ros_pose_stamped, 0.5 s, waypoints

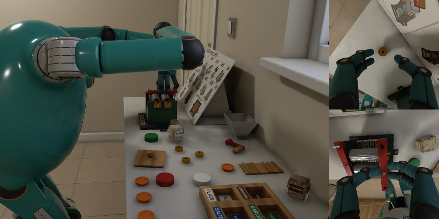R 444 -53 958, 1 3 -100, -35 -94 -3, 11, tips 0 -15 128, 12 13 129, -12 13 130. L 621 231 871, 0 0 -100, 41 -91 0, 45, tips 0 32 145, 12 -31 147, -12 -30 147. Base. Camera -103 -1102 1284, 45 84 -32, 89 -46 2
right_pose: {position: {x: 0.4445, y: -0.0533, z: 0.9576}, orientation: {x: -0.984, y: 0.176, z: -0.003, w: 0.015}}
right_gripper: {position: 0.0107}
right_thumb: {thumb_x: 0.0000, thumb_y: -0.0145, thumb_z: 0.1284}
right_index: {index_x: 0.0115, index_y: 0.0133, index_z: 0.1295}
right_middle: {middle_x: -0.0115, middle_y: 0.0133, middle_z: 0.1295}
left_pose: {position: {x: 0.6214, y: 0.2306, z: 0.8713}, orientation: {x: -0.978, y: -0.210, z: -0.001, w: 0.002}}
left_gripper: {position: 0.0448}
left_thumb: {thumb_x: 0.0000, thumb_y: 0.0316, thumb_z: 0.1451}
left_index: {index_x: 0.0115, index_y: -0.0305, index_z: 0.1465}
left_middle: {middle_x: -0.0115, middle_y: -0.0301, middle_z: 0.1467}
base: {forward: 0.0000, left: 0.0000, turn_left: 0.000}

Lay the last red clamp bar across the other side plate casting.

right_pose: {position: {x: 0.4437, y: -0.0528, z: 0.9472}, orientation: {x: -0.984, y: 0.176, z: -0.002, w: 0.014}}
right_gripper: {position: 0.0000}
right_thumb: {thumb_x: 0.0000, thumb_y: -0.0048, thumb_z: 0.1226}
right_index: {index_x: 0.0115, index_y: 0.0047, index_z: 0.1254}
right_middle: {middle_x: -0.0115, middle_y: 0.0047, middle_z: 0.1255}
left_pose: {position: {x: 0.6214, y: 0.2307, z: 0.8712}, orientation: {x: -0.978, y: -0.210, z: -0.001, w: 0.002}}
left_thumb: {thumb_x: 0.0000, thumb_y: 0.0317, thumb_z: 0.1451}
left_index: {index_x: 0.0115, index_y: -0.0309, index_z: 0.1464}
left_middle: {middle_x: -0.0115, middle_y: -0.0301, middle_z: 0.1466}
